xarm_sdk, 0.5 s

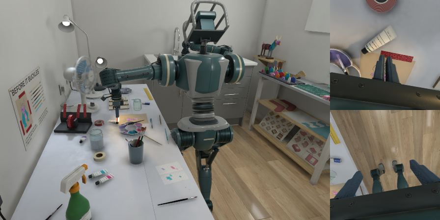R 478 -52 266, 0 0 -100, 0 -100 0, 110. L 217 493 41, -1 0 -100, 100 -5 -1, 5. Base. Camera -1113 500 685, 88 -22 -42, -23 -97 3
right.set_servo_cartesian([478.1, -52.2, 266.4, -180.0, 0.0, 0.0])
right.set_gripper_position(850)
left.set_servo_cartesian([217.1, 493.0, 41.3, -179.5, -0.1, 86.9])
left.set_gripper_position(36)
base.move(0.0, 0.0, 0.0)

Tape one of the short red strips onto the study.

right.set_servo_cartesian([478.0, -52.2, 266.4, -180.0, 0.0, 0.0])
left.set_servo_cartesian([212.2, 493.2, 10.8, -179.6, -0.4, 87.9])
left.set_gripper_position(4)
base.move(-0.1, 0.0, 0.0)
